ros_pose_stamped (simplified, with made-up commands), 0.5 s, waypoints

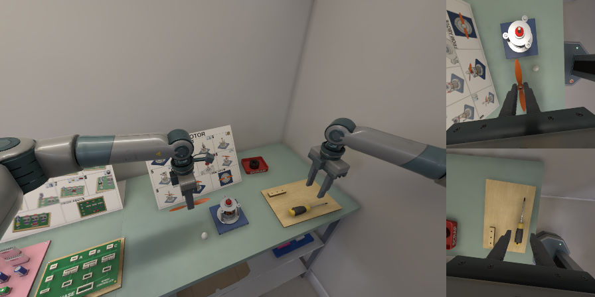R 532 -470 145, 0 0 -100, -100 -10 0, 52. L 570 17 138, 0 0 -100, -99 -17 0, 18. Base. Camera 142 -19 669, 80 -17 -57, -20 -98 0
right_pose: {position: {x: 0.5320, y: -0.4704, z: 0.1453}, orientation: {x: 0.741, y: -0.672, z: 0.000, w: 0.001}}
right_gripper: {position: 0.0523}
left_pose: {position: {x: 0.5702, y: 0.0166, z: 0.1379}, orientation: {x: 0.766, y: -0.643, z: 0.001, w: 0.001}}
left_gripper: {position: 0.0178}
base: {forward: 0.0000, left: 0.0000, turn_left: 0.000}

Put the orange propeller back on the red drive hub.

right_pose: {position: {x: 0.5318, y: -0.4710, z: 0.1448}, orientation: {x: 0.741, y: -0.672, z: 0.001, w: 0.000}}
left_pose: {position: {x: 0.5757, y: -0.1048, z: 0.1583}, orientation: {x: 0.765, y: -0.644, z: 0.000, w: -0.003}}
left_gripper: {position: 0.0000}
base: {forward: 0.0003, left: 0.0002, turn_left: 0.000}
